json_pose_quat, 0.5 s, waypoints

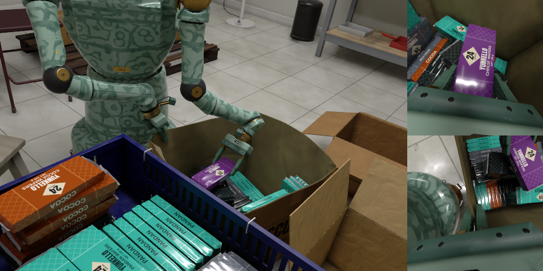R 245 169 352, -9 39 -92, 86 50 13, 7. L 319 403 281, 50 -50 -71, -71 -70 -1, 80. Camera 1453 176 1160, -83 10 -54, 5 99 10
{"right": {"position": [0.245, 0.169, 0.352], "rotation": [0.137, -0.478, -0.854, -0.153], "gripper": 0.007}, "left": {"position": [0.319, 0.403, 0.281], "rotation": [0.146, 0.852, -0.359, 0.353], "gripper": 0.080}}

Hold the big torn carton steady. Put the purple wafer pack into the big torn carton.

{"right": {"position": [0.243, 0.168, 0.352], "rotation": [0.141, -0.481, -0.854, -0.141], "gripper": 0.000}, "left": {"position": [0.318, 0.403, 0.278], "rotation": [0.145, 0.853, -0.359, 0.350], "gripper": 0.070}}
